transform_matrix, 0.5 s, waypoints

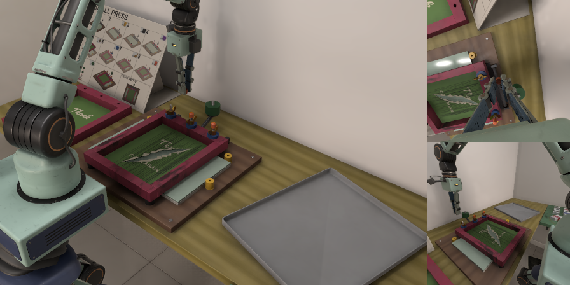R 584 83 955, 0 0 -100, 100 -2 0, 14. Base. Camera -386 -770 1621, 66 50 -56, 62 -79 3
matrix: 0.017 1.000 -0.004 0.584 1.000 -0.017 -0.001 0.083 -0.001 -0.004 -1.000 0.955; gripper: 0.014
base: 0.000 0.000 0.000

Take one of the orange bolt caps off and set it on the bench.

matrix: 0.016 1.000 0.003 0.628 1.000 -0.016 0.001 0.078 0.001 0.003 -1.000 0.872; gripper: 0.008
